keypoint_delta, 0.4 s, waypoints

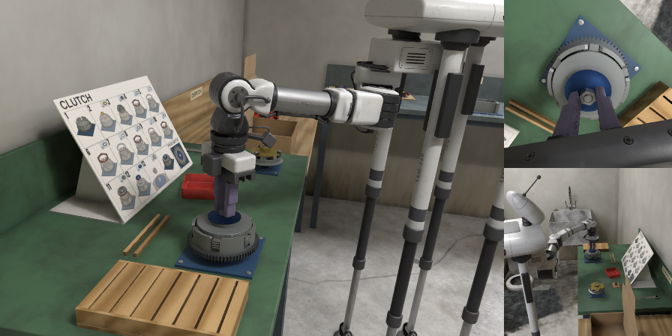R -33 356 734, -2 100 1, 63 2 -78, 22. Base. Camera 424, 2 35 94, 100 -6 0

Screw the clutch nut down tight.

R500500501488500496514500502 B500500500
